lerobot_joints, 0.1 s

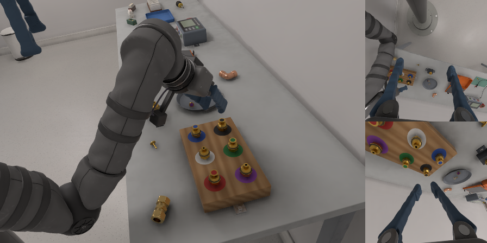R joints 25 -2 9 120 131 138 107, 586 -270 144, 59 6 -80, -20 98 -8, 27. L joints 117 16 -85 113 -97 111 -142, 340 -20 351, 0 0 -100, 41 91 0, 124. Camera 210 -630 522, 47 62 -63, 72 -68 -13
{"right_j1.pos": 24.6, "right_j2.pos": -2.2, "right_j3.pos": 9.0, "right_j4.pos": 119.6, "right_j5.pos": 130.5, "right_j6.pos": 138.3, "right_j7.pos": 107.1, "right_grip.pos": 22, "left_j1.pos": 116.6, "left_j2.pos": 16.1, "left_j3.pos": -85.0, "left_j4.pos": 113.1, "left_j5.pos": -97.5, "left_j6.pos": 110.6, "left_j7.pos": -142.0, "left_grip.pos": 100}

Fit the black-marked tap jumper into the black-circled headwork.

{"right_j1.pos": 25.0, "right_j2.pos": -1.3, "right_j3.pos": 8.6, "right_j4.pos": 120.1, "right_j5.pos": 129.9, "right_j6.pos": 140.4, "right_j7.pos": 106.5, "right_grip.pos": 22, "left_j1.pos": 116.6, "left_j2.pos": 16.1, "left_j3.pos": -85.1, "left_j4.pos": 113.1, "left_j5.pos": -97.5, "left_j6.pos": 110.6, "left_j7.pos": -142.0, "left_grip.pos": 100}
